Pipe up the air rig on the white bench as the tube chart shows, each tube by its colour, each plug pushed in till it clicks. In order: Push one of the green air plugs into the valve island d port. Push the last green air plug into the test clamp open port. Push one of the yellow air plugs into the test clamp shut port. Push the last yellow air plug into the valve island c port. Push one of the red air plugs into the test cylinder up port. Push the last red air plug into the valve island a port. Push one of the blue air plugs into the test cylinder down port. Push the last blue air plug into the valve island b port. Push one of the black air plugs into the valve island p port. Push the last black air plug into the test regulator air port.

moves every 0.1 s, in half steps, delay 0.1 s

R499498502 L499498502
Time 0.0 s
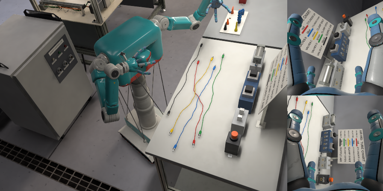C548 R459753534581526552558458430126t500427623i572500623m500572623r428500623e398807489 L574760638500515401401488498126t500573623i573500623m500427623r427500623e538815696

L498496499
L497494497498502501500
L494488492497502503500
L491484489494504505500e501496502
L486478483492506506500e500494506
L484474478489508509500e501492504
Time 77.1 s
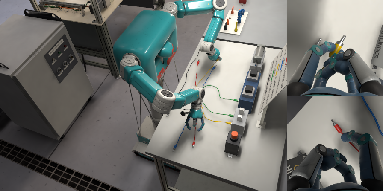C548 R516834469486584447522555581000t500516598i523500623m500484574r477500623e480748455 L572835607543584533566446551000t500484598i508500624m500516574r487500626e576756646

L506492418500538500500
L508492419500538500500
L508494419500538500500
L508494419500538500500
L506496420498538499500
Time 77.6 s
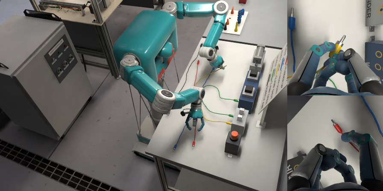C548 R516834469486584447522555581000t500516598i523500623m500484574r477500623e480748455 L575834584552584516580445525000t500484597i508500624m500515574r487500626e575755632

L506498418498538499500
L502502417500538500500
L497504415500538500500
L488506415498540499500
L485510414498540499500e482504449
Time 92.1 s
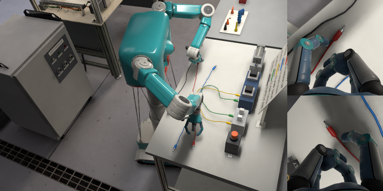C548 R514844468485584448523554581000t500516598i523500623m500484574r477500623e497751447 L535843620515584552523446581000t500484597i523500623m500515574r477500623e555766650

hold
hold
L498496501
R498496501
hold
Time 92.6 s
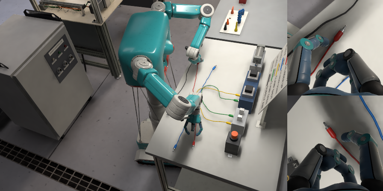C548 R513843468485584448523554581000t500516598i523500623m500484574r477500623e497751447 L535843620514584552523446581000t500484598i523500623m500516574r477500623e555766651

hold
R500510487 L505510512 B500500500
R499522475 L511522524
R496530465 L513532533
R498540460500502500500 L519540535
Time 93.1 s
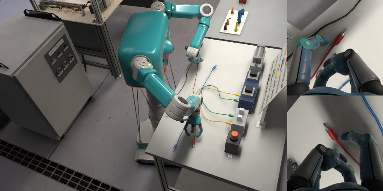C548 R513847465486584447522554581000t500516598i523500623m500484574r477500623e495753446 L535847623515584552522446581000t500484597i523500623m500515574r477500623e554768655

R499538468 L517538526
R497528482 L508528515
R495518494 L500518506
R497512497 L498512501
hold
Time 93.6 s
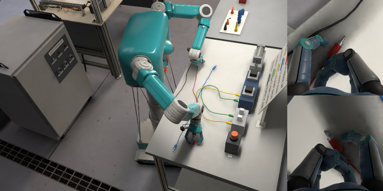C548 R513855459485584447523555580000t500516598i524500623m500484574r477500623e495757446 L539856628514584552522446581000t500484598i523500623m500516574r477500623e553771657

Ri499500501
Rr499500500 L500502500500500500500i501500502r501500501
Ri498500502 Li502500502
Rr499500501 Li502500503
R501500498 L500500500r500500501
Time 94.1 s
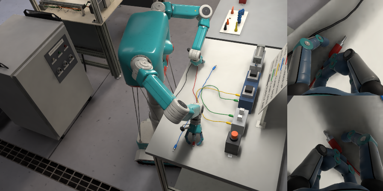C548 R513855459485584447523555580000t500516598i523500623m500484574r476500623e495757446 L539856628514584553522445581000t500484597i523500623m500515574r477500623e553771657

R501496496i501500502 L502496501
R502496494
Ri503500498r501500499 Li500500498r500500499
Ri504500498 Li501500497
Ri505500498 L499498502i502500497
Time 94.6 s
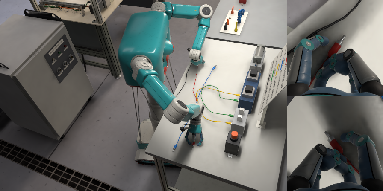C548 R513855458485584448523554581000t500516597i523500623m500484573r476500623e494757445 L539855628514584552523446581000t500484598i524500624m500516574r477500624e553771657

Ri501500500 Li492500499r508500500
Ri499500501 Li492500501r508500501
Li492500501r508500501
Li492500501r508500500
Ri499500500 Li492500500r508500500
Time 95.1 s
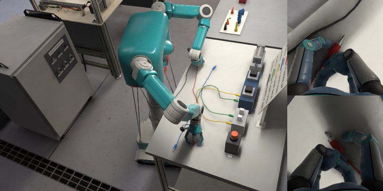C548 R513855458485584448523554581000t500516598i524500623m500484574r477500623e494757445 L539855628515584552523446581000t500484597i517500623m500515574r484500624e553771657

Ri499500500 Li492500500r508500500
Li493500499r508500499
Li492500499r509500498
Li492500499r512500496
R499496502 Li491500499
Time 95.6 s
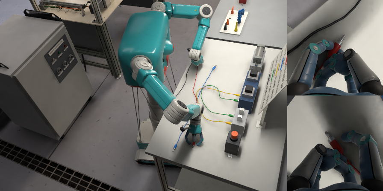C548 R513855458485584448523554581000t500516597i523500623m500484573r477500623e494757445 L539855628515584552522446581000t500484598i512500625m500516574r489500626e553771657

Li489500497
hold
hold
Ri492500501r508500501
Lr512500494
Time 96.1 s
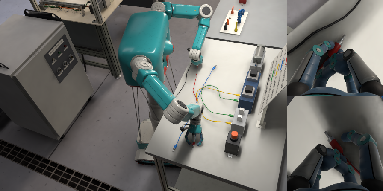C548 R513855458485584448523554581000t500516598i523500623m500484574r477500623e494757446 L539855628515584552523446581000t500484597i511500627m500515574r489500627e553771657

Ri492500501r508500501
Ri492500500r508500500
Ri492500500r509500499
Ri492500500r508500499
Ri492500499r506500499
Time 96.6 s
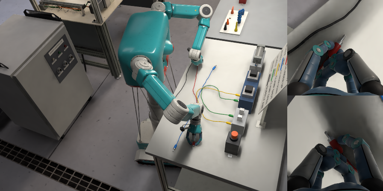C548 R513855458485584448523554581000t500516597i513500625m500484573r488500624e494757446 L539855628515584552523446581000t500484598i511500627m500516574r489500626e553771657

Ri491500499r509500498
Ri490500497r512500496
Ri490500497r514500494
Rr517500491
hold
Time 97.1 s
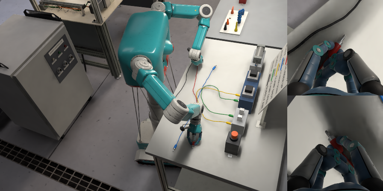C548 R513854459485584448523554581000t500516598i512500627m500484574r490500625e494756446 L539855628515584552523446581000t500484597i511500627m500515574r489500626e553771657

Li496500497r504500497
Li492500495r508500495
Rr514500492
Rr513500492
Rr512500493 Li493500496r508500496
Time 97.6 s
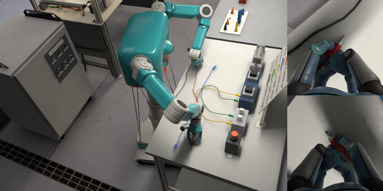C548 R513854459485584448523555581000t500516597i513500627m500484573r491500625e494756446 L539855628515584552523446581000t500484598i511500625m500516574r489500625e553771657

Lr507500496
Rr512500493
hold
hold
Rr513500492
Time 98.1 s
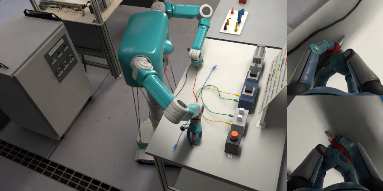C548 R513854459485584448523555581000t500516598i513500627m500484574r491500624e494756446 L539855628515584552523446581000t500484597i512500625m500515574r489500625e553771657

hold
Rr514500492
Rr515500491
Rr516500490
Ri491500495r514500491
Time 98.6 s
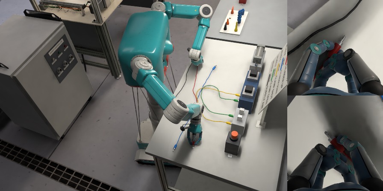C548 R513854459485584448523555581000t500516597i513500627m500484573r492500624e494756446 L539855628514584552523446581000t500484598i511500625m500516574r489500625e553771657

Ri488500494r514500491
Rr513500492
Ri487500494
Rr512500493
hold
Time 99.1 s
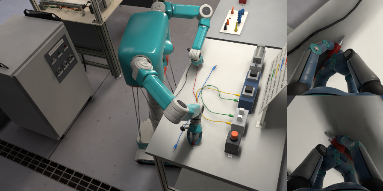C548 R513854458485584448523555581000t500516597i514500627m500484574r493500623e494756446 L539855628514584552523446581000t500484597i512500625m500515574r489500625e553771657

hold
hold
hold
hold
R496488499 L500484500
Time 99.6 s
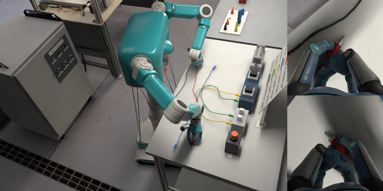C548 R513855458485584448523555581000t500516597i514500627m500484573r492500623e494757446 L539855628514584552523446581000t500484598i512500625m500516574r489500625e553771657

R499472502500498500500 L502468499500502500500
R512452516500492500500 L512448493500512500500
R523440534500488500500 L524434489500520500500
R536436553500482500500 L537432482500528500500
R547440567500478500500i488500494 L544442478500534500500
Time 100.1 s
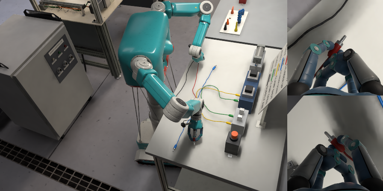C548 R517844463489584447518554582000t500516597i514500627m500484574r493500623e496750447 L543844626520584550531446578000t500484597i512500625m500515574r489500625e555761658

R552452575500476500500e555484540 L547458477501536498500
R557466580500474500500e564492551 L547470477501536498500
R558478583498472499500e566500558 L547480477502536501500
R560486583498472499500e565504562 L547486477502536501500
R560490583500472500500 L546490479500536500500
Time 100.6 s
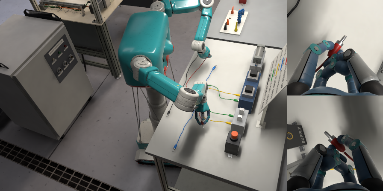C548 R533835485502584445497555584000t500516597i515500627m500484573r493500622e512749460 L557835620535584541556446563000t500484598i512500625m500516573r489500625e556751656

R560492583500472500500 L547490477498538499500
R558494585500470500500 L547494477500538500500
R558492583501470498500 L547494477501536498500
R560494583501470498500 L549494477501536498500
R560496583500472500500 L546494479500536500500
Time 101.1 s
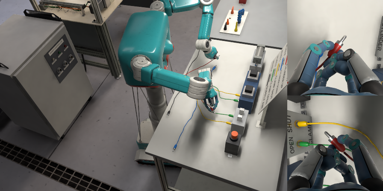C548 R550834507517584448475555580000t500516597i515500627m500484573r493500622e524751478 L571834613548584527573445540000t500484597i512500625m500515574r489500625e556747657

R560496585500472500500 L546496479500536500500
R558498585501472498500e526502573 L546498479500536500500
R556500584501472498500 L544500480500536500500
R553500585500472500500 L541502481498536499500
R547502592500474500500 L539504481498538499500
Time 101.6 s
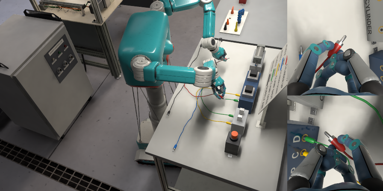C548 R567835531529584454455555570000t500516597i515500627m500484573r494500622e531753498 L584835607554584509583446513000t500484598i512500625m500516573r489500625e556745659

R542506594501476498500 L539506481500536500500
R538506595501476498500 L539508481500536500500
R538508595500476500500 L542510479500536500500
R545512587500474500500 L544512480500536500500
R555516573502474499500 L546514479500534500500
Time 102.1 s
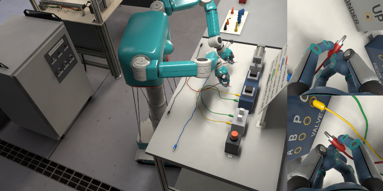C548 R579837556539584462439554558000t500516597i515500627m500484573r494500622e531760520 L596838601553584490583446484000t500484597i512500625m500516574r489500625e556746660

R558516549502476499500 L544514478500530500500
R554514529501478498500 L542512479500524500500e503506478
R541510515501484498500 L532508485498518499500e502504480
R527508506500488500500 L522502490498512499500
R513502504 L510500495500506500500
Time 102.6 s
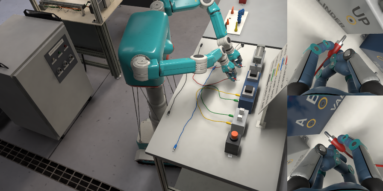C548 R593842566545584470430554546000t500516597i515500627m500484573r494500622e529766531 L607842596549584478577446466000t500484598i512500625m500516573r489500625e556747654

R504496501
R498496499501500498500
hold
hold
hold
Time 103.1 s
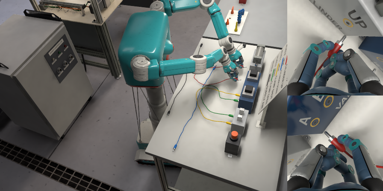C548 R594842567546584471429554545000t500516597i515500627m500484573r494500622e529766531 L608842595549584477576446465000t500484597i512500625m500516574r489500625e556747654

R505496497501502502500 L505496504502498501500
R514494494503502505500 L511496504501498502500
R519494493504502507500 L518494501503496505500
R512496495 L520494502503496505500
L512494502
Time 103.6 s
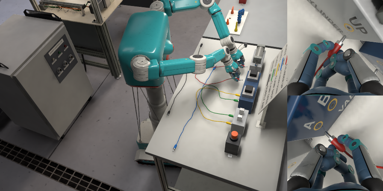C548 R597842566542586472428551547000t500516597i515500627m500484573r494500622e528768532 L611842596547586479578448465000t500484598i512500625m500516573r489500625e556746651

L502496501
hold
hold
hold
hold
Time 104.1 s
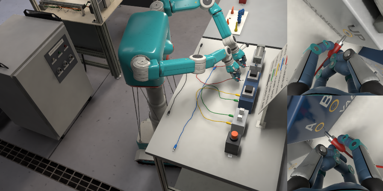C548 R597842565542586472427551547000t500516597i515500627m500484573r494500622e528768532 L612842596547586480579449466000t500484597i512500625m500516574r489500625e556746650

hold
hold
R496498501 L495496503
R491498503 L491496503
R486496506 L488496507
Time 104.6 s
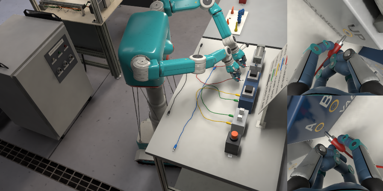C548 R597842566542586472428551547000t500516597i515500627m500484573r494500622e528768532 L612842596547586480579449466000t500484598i512500625m500516573r489500625e556746651

R483496507 L483496507
R483496507 L483496507
R486498506 L484498505
R488498505 L488498505
R491498503 L491498503
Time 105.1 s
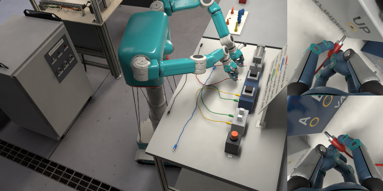C548 R593842567542586472428551547000t500516597i515500627m500484573r494500622e529767531 L608842598547586480579449466000t500484597i512500625m500516574r489500625e556745654

L495496503
hold
hold
R498496501
R498496499
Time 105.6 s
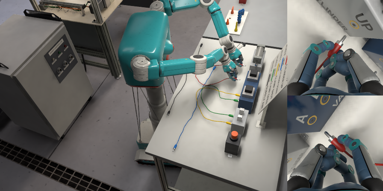C548 R593842567542586472428551547000t500516597i515500627m500484573r494500622e529767531 L607842598547586480579449466000t500484598i512500625m500516573r489500625e556745654

R505496497499500502500 L502496499
R512494495 L509496497
R516494495501500502500 L517496493499500502500
R517494491 L519496491501500502500
R513496491 L515496492
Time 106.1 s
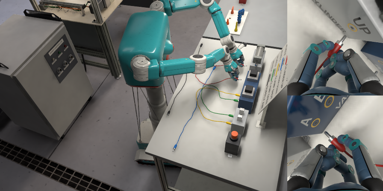C548 R596842566541587473427549547000t500516597i515500627m500484573r494500622e528767532 L610842597546586480579450466000t500484597i512500625m500516574r489500625e556745651

R505496497500502500500 L512496493
R500496500
R498496501500500500500
hold
hold
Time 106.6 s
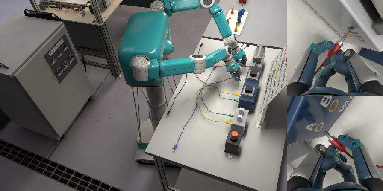C548 R597841566540587472427549548000t500516597i515500627m500484573r494500622e528768533 L613842596546587480579450465000t500484598i512500625m500516573r489500625e556746650

hold
R496496501 L495496503
R491498503 L491496503
R486498504 L488496505
R484496505 L484496505
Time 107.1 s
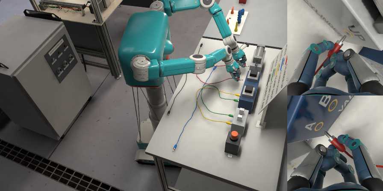C548 R596842566540587473427549547000t500516597i515500627m500484573r494500622e528767532 L612842596546587480579450465000t500484597i512500625m500516574r489500625e556745651

R483496507e503488497 L483496507
R485498508 L485496508
R488496505 L488498507
R491496503 L491498503
hold
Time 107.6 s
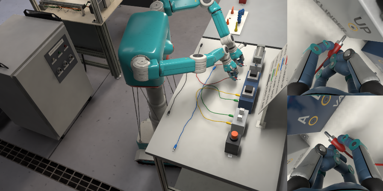C548 R593841568541587472427549548000t500516597i515500627m500484573r494500622e529765531 L608842598546587480579450465000t500484598i512500625m500516573r489500625e556745653

hold
hold
R503498497 L502496499
R510498495 L508498494499500498500
R514500494 L513500491
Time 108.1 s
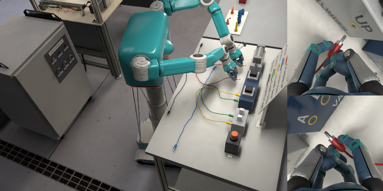C548 R593841567540587472427549547000t500516597i515500627m500484573r494500622e529766532 L609842598546586480579450466000t500484597i512500625m500516573r489500625e556745653

R514500494 L515500492499500498500
R509498497 L510498495
hold
hold
hold
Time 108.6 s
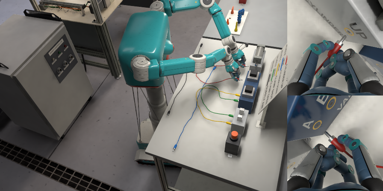C548 R596842566540587472427549548000t500516597i515500627m500484573r494500622e528767533 L611842596547586479579448466000t500484598i512500625m500516573r489500625e556746651

hold
R496496501 L496496501
R491496503 L491496503
R486496504 L488496507
R484496505 L485496508e500496506
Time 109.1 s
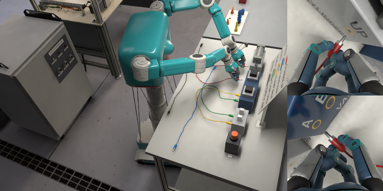C548 R595842567540587472427549547000t500516597i515500627m500484573r494500622e528767532 L610842597547586480579448466000t500484597i512500625m500516573r489500625e556746653

R483496507 L484498505e498492506
R485496508 L484496505
R488496505 L486496506
R491496503
R493498502 L496498501
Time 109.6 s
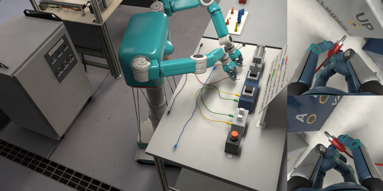C548 R592842568541587472427549547000t500516597i515500627m500484573r494500622e529766531 L607842598547586479579448466000t500484598i512500625m500516573r489500625e556745654

hold
hold
L498496501
hold
Re497510497
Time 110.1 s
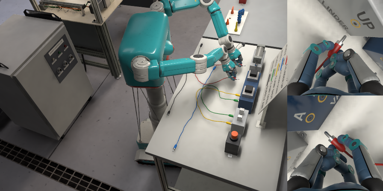C548 R591842568540587472427549548000t500516597i515500627m500484573r494500622e529766531 L607842598547586480579448466000t500484597i512500625m500516573r489500625e556745655

Re494524492
Re493532489
Re492534491
R499496502e490534493
R502496501e492528500 L500496500
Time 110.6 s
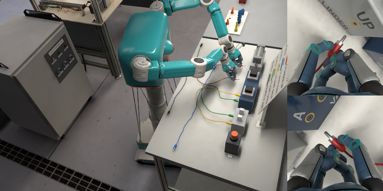C548 R591842568540587472427549548000t500516597i515500627m500484573r494500622e527774529 L607842598547586480579448466000t500484598i512500625m500516573r489500625e556745654

R507496496e495514503 L505496497
R513496491 L512494495
R520494489 L517494493
R524494489 L519492491501498502500
R524494489 L517492493
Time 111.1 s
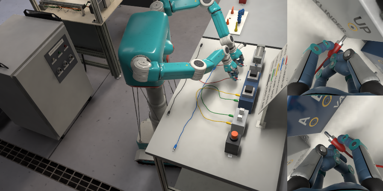C548 R595841566540587472427549547000t500516597i515500627m500484573r494500622e526775530 L610842597547586480579449466000t500484597i512500625m500516573r489500625e556745651

R522494488 L515494492500500500500
R515494492 L510496495
R507496496 L507496496
L507496496
L505498497
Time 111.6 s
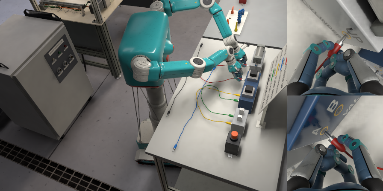C548 R600841564540587472427549547000t500516597i515500627m500484573r494500622e526774533 L614841596547586480579449466000t500484598i512500625m500516573r489500625e556745648

hold
L502496501
hold
hold
hold
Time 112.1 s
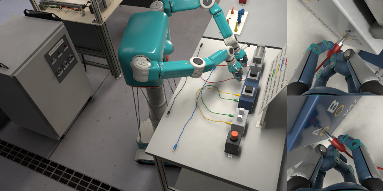C548 R600841564540587472427549547000t500516597i515500627m500484573r494500622e526774533 L614841595546586480579450466000t500484597i512500625m500516573r489500625e556746648

R495496503 L498494501
R493496504 L493494502
R488496505 L488496505
R484496505 L486496506
R481498507 L483496507
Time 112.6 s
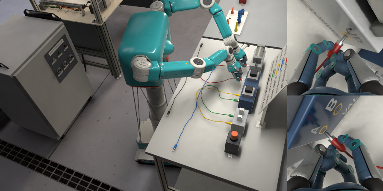C548 R598841565540587472427549547000t500516597i515500627m500484573r494500622e526775531 L613841596547586480579449466000t500484598i512500625m500516573r489500625e556745650

R483498507 L484496505
R488498505 L486498506
R491496503
L495498503
hold
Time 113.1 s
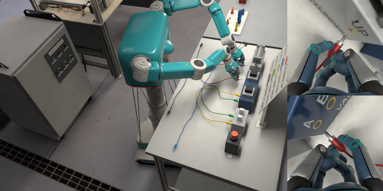C548 R595841566540587472427549547000t500516597i515500627m500484573r494500622e527775529 L610841597547586480579449466000t500484597i512500625m500516573r489500625e556744652

R498496499502500501500
hold
hold
R504500499 L501498496
R511502497 L506502494
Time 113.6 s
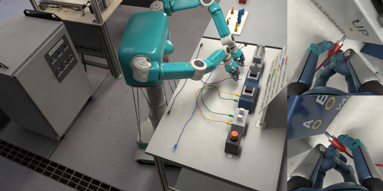C548 R595841566540588473427548548000t500516597i515500627m500484573r494500622e527775529 L610841597547586480579449466000t500484597i512500625m500516573r489500625e556744651

R514502496 L511504491501500502500
R514502496 L511502491
L507498492
L501498498
hold
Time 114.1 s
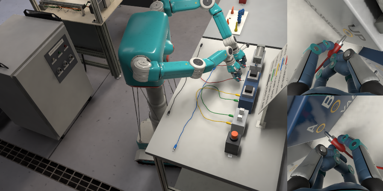C548 R598842565540588473427548548000t500516597i515500627m500484573r494500622e526775533 L612842595546587481580450466000t500484597i512500625m500516573r489500625e556746648

hold
R496496501 L495496503
R491496503 L491496503
R486498504 L488496507
R484498505 L483496507
